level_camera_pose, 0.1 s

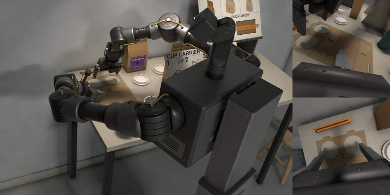R -65 1136 1656, -18 91 36, 90 0 44, 110. L -68 1149 1505, 66 50 56, 65 0 -76, 0. Base. Camera 1191, 7 60 79, 99 -12 0
R484784664482591536590500544110 L483787626566550556565500424000 B500500500

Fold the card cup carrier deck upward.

R484784664482591537590500544110 L483788626565550557566500425000
